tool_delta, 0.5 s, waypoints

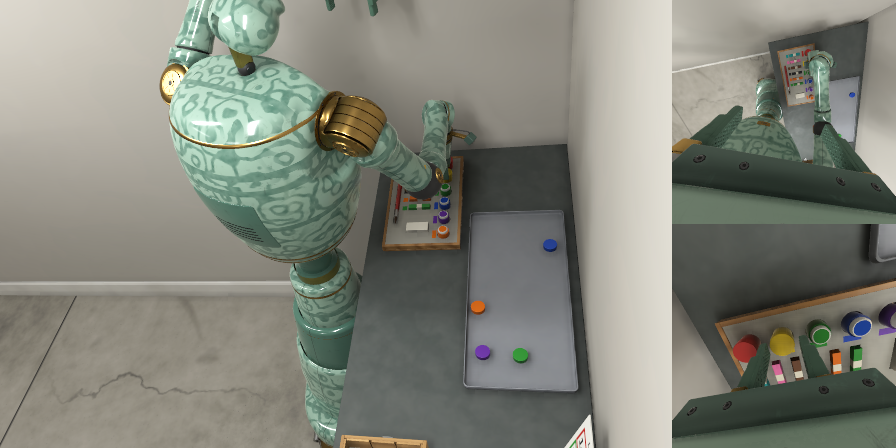R 22 1328 1397, -1 100 1, -16 1 -99, 42. L -138 752 1386, 0 100 0, 84 0 -54, 110. Base. Camera 1390, -17 72 68, 97 23 0

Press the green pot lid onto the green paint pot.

R556669485500500523505 L500500500
